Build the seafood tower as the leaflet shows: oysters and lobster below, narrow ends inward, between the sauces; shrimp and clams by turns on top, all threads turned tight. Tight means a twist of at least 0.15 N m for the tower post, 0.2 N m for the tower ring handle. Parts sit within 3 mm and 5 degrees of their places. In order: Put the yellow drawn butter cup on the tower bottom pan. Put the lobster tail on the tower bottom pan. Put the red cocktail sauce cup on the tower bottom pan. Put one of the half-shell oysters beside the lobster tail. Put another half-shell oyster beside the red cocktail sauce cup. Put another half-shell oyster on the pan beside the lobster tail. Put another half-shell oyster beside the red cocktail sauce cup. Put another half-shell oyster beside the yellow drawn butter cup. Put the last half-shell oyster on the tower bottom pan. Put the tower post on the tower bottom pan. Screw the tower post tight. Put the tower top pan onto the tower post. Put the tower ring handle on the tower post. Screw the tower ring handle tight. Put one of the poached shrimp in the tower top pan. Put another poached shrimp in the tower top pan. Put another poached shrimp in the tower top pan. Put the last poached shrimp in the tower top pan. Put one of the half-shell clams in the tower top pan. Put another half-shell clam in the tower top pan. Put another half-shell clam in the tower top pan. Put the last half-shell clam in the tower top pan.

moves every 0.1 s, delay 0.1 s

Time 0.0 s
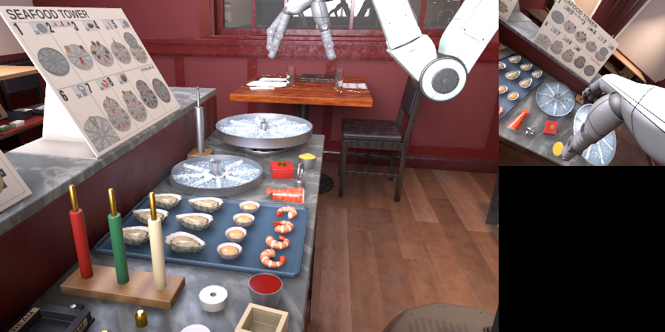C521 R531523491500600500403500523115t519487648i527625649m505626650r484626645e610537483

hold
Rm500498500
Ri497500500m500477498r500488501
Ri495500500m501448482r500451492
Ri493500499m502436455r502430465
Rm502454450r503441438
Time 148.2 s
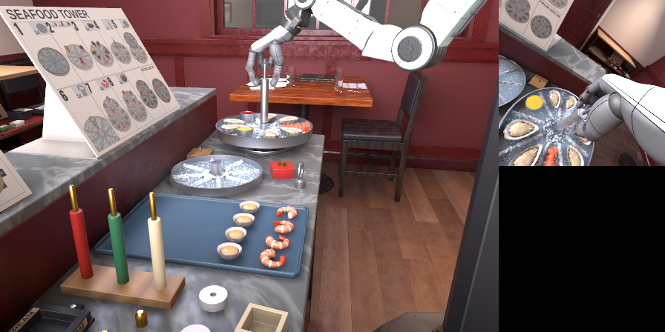C521 R512550555501600502405500531032t520531648i531581650m508582650r487548579e599520490

R500500501499463500500
R500500501499462500500
R500499501498462500500
R500499501498464500500
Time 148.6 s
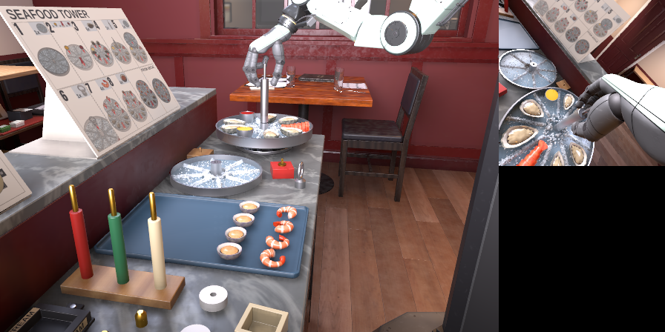C521 R512550555500600501403501474032t520531648i531581650m508582650r487548579e595513501

R501499501499467500500
R500499500500469500500
R500499500500471499500
R500499500499474499500
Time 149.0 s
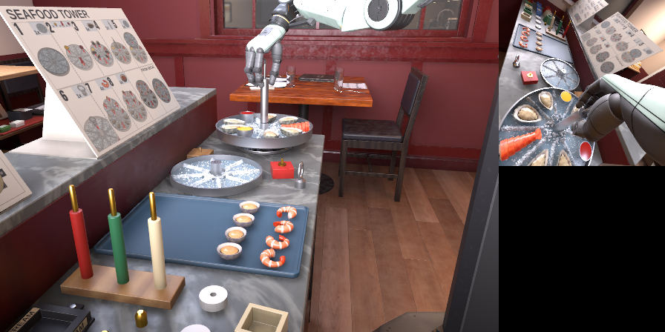C521 R512550555500600501428500431032t520531648i531581650m508582650r487548579e587499513

R500499500499482500500
R500499500500492500500
hold
hold
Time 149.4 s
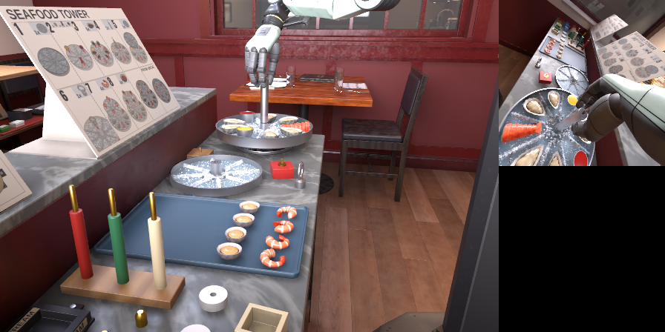C521 R512550555500600500445500417032t520531648i531581650m508582650r487548579e580488518

Rt500499500i500501500
Rt500503500i500497500m500496500
Rt500504500i500496500m500495500
Rm500495500
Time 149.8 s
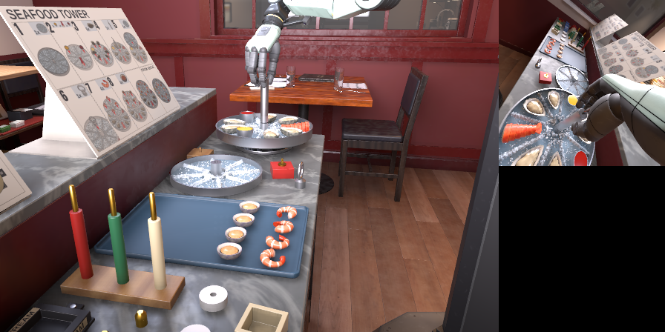C521 R512550555500600500445500417029t520532648i531580650m508580650r487548579e580488518

Rt500503500i500496500m500495500
Rt500503500i500496500m500495500
Ri500496500m501500500
Rt500503500i500496500
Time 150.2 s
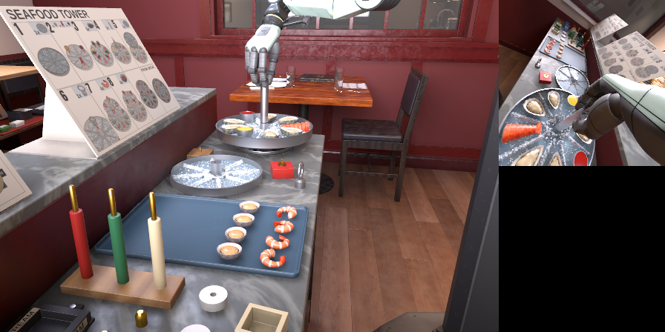C521 R512549555500600500444500417020t520536648i531576650m508575650r487548579e580488518

Rt500503500i499501500
R501500500t500499500i499499500m500498499
Rt500504499i499496499m499495499r500500499
Rt501509497i499493498m499493497r500500496
Rm499494498
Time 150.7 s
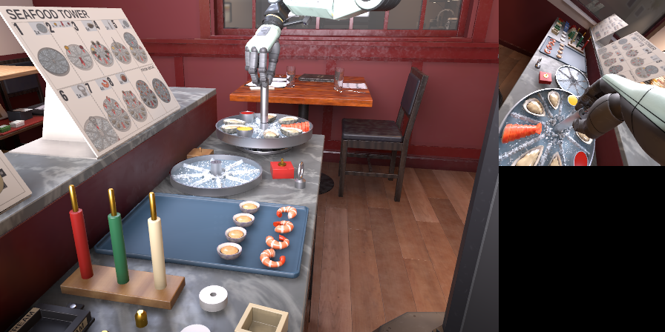C521 R512550555500600500444500417018t520538648i531575650m508576650r487548579e580488518

R500500501500507500500t501510497r500500496
R500500501500517500500t500507498i499496499m500496499r500500497
R501500500500524500500r500500497
R501500500501529500500t500509498i499494499m500495498r500501497
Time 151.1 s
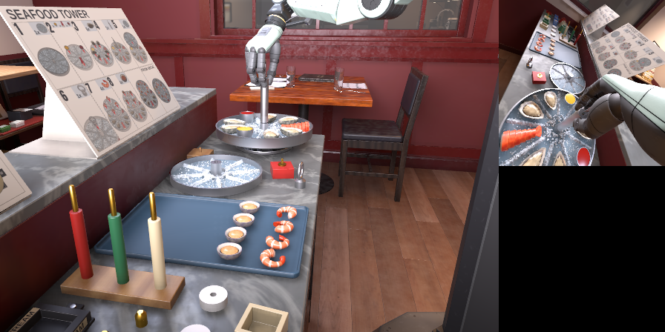C521 R512550555500600500431500427017t520539648i531574650m508575650r487548574e583493516

R500500500501531500500t501510497i499494498m500494497r500501497
R500500500500532500500t501511497i499493498m500493497r500501497
R500500500500535501500r500501497
R500500500501537501500i499494498m500494498
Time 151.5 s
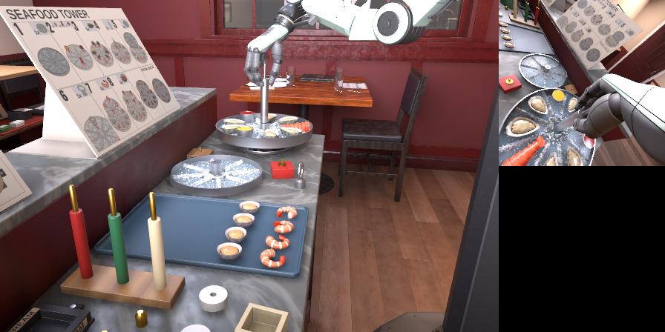C521 R512550555501600500405501468016t519539648i531574650m508575649r487550570e591507506

R500500499501538500500r500501498
R500500499500537500500
R500500500500536500500
R500500500500536500500
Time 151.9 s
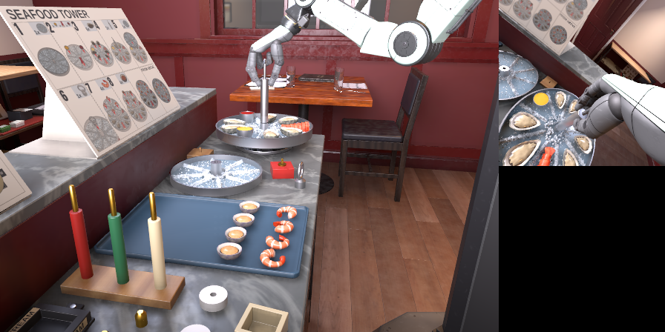C521 R512550554500600500403500524016t519539648i531574650m508575650r487551567e598518494

R500500499500535500500
R500500499501535500500
R499500500501535500500
R499500500500535500500
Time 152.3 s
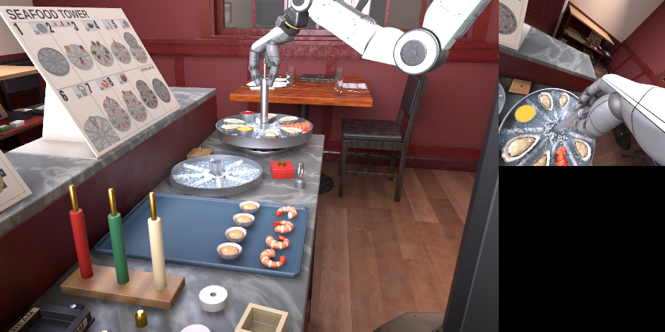C521 R511550554500600500429500571016t519539648i531573650m508575650r487551567e599522485

R500500500500535500500
R499500500500535499500
R499500500500536499500
R499500500500537499500t503511497r500501500
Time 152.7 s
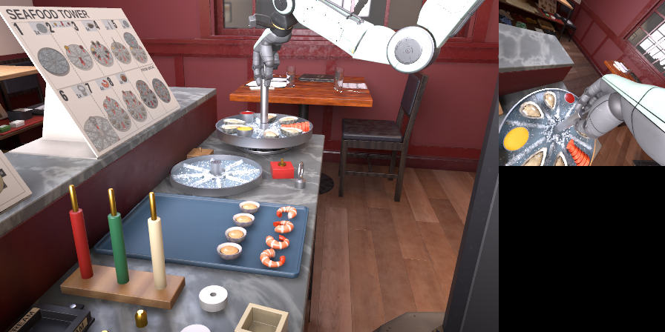C521 R511550554500600500476500597016t519539648i531573650m508575650r487551567e593521482

R499500500500538499500
R499500501500539500500
R499500501500539500500
R499500501500536499500
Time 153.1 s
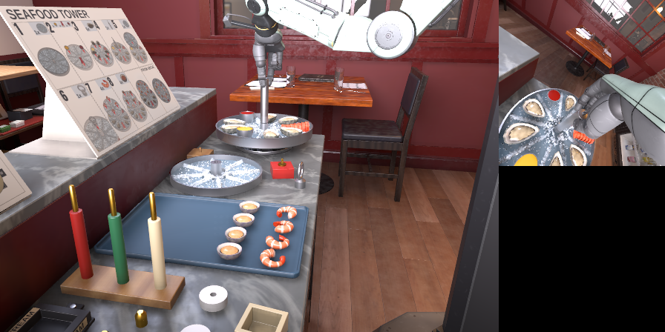C521 R511550554499600500533500594016t519538648i531573649m508575649r487552567e581513483

R499500501500532499500
R500500501500530500500
R500500501499528500500
R500500501499525500500
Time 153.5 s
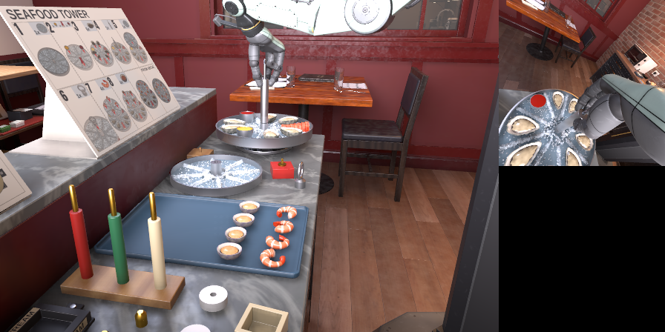C521 R511550555500600501574499567016t519538648i531573649m508575650r487552567e568500489

R500500501499522500500t502509498i499495499m500495498
R500500501499514500500t501503499i500498499m500498499
Rt500499500i500501500m500501500
hold
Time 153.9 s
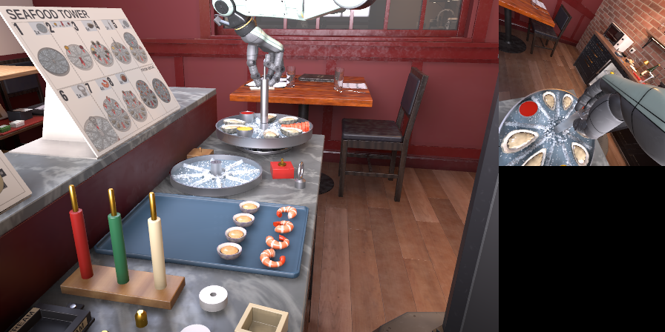C521 R511550555501600501589499545017t519538648i531573649m508575650r487552567e560487495

Ri500501500m500501500
Rt501499500i500501500m500501500
Rt501498500i500503500m500503500
Rt501494500i500506500m500506500r500499503
Rr500497507
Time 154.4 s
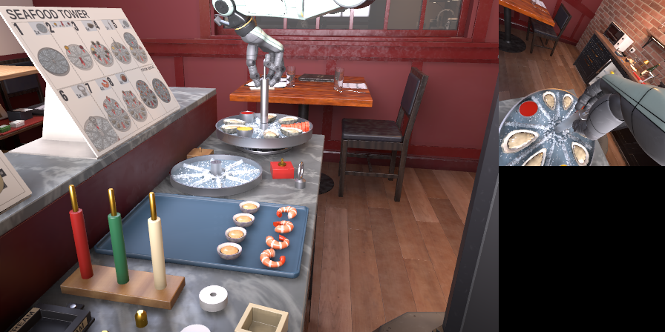C521 R511550555500600500589500546023t519535648i531576650m508578650r487552567e560486495

Ri500504500m500503500r500497508
R500500499500499500500r500498508
R500500499500491500500
R500500499500482500500r500500503
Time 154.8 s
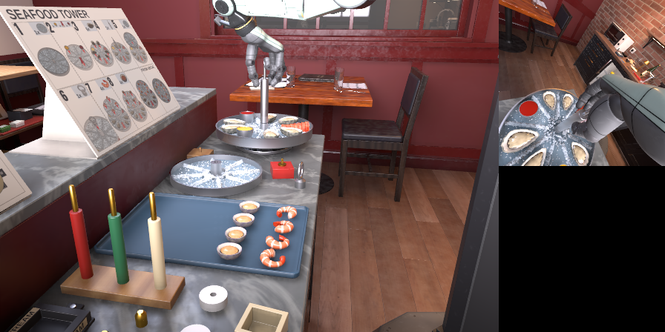C521 R511550555500600500588500548032t520531648i531581650m508582650r487548577e560487495

R501500499500476500500r500500502
R501500499500472500500
R501500499501470500500
R501500500501468500500
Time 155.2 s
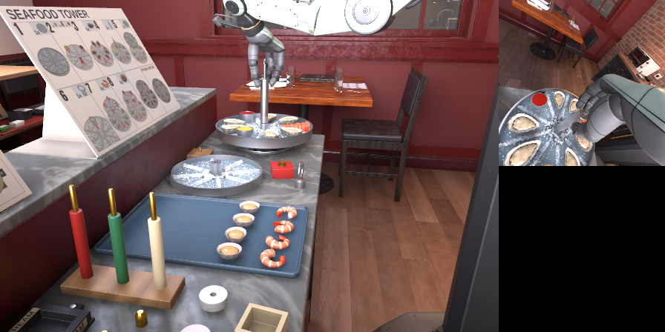C521 R511550555500600500563500577032t520530648i531581650m508582650r487548580e568500489

R501501500500464500500
R501501499500461500500
R501500499500461500500
R501500500500462501500
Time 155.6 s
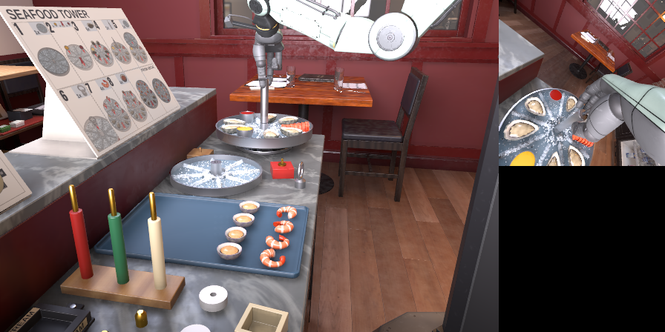C521 R511550554501600500512500599032t520530648i531581650m508582650r487548580e582514483

R501500500500463501500
R501501500500463500500
R501501500500464500500
R501501500499465501500
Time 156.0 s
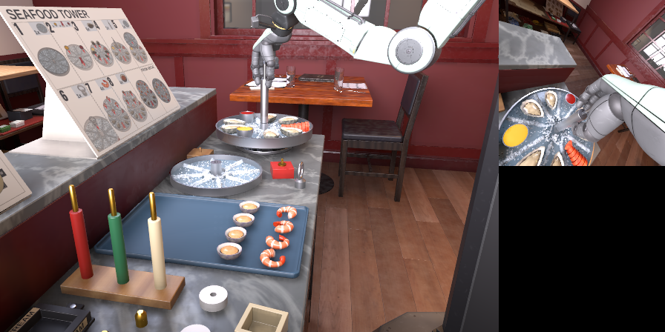C521 R511550554501600501457500590032t520530648i531581650m508582650r487548580e593521482

R501500501499466501500
R501500501499466500500
R500501501499465500500
R500501501499465500500
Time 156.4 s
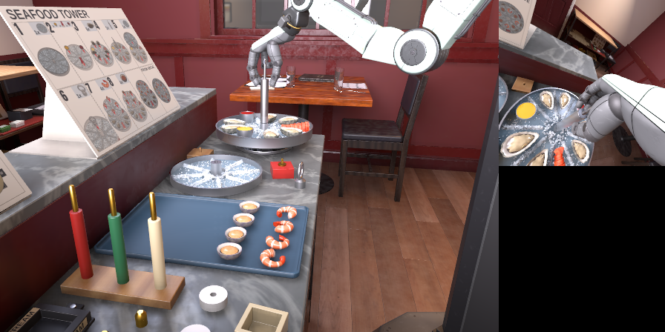C521 R512550554501600501417500556032t520530648i531581650m508582650r487548580e599522486

R500500501499464500500
R501500500499464500500
R500500501498463500500
R500500501498462500500
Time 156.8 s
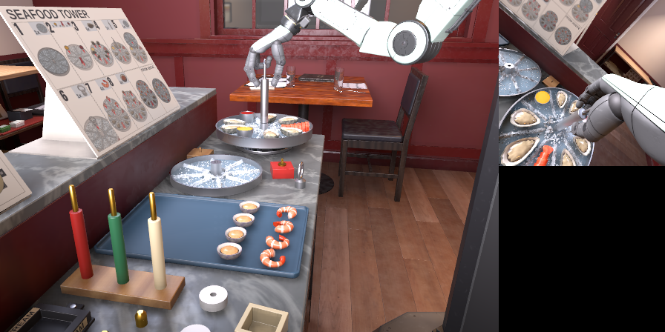C521 R512550555501600502400500504032t520530648i531581650m508582650r487548580e598518495

R500499501499462500500
R500499501499465500500
R500499501499467500500
R500499500499468499500
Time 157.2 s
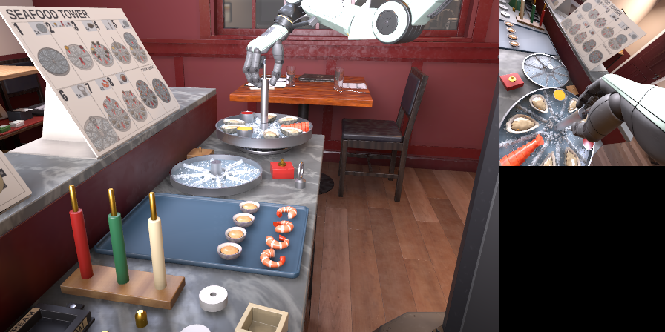C521 R512550555500600501413500451032t520530648i531581650m508582650r487548580e591507507

R500499500499471499500
R500499500500474500500
R500499500500481500500t500502500i500498500m500497500
R500499500500491500500t500503500i500496500m500495500
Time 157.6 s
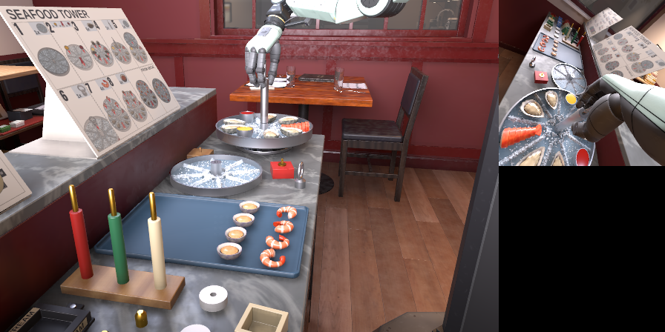C521 R511550555500600500441500419032t520530648i531581650m508582650r487548580e582491517

hold
Rt500503500i500496500m500495500
Ri500496500m500495500
Rt500502500i500496500m500498500
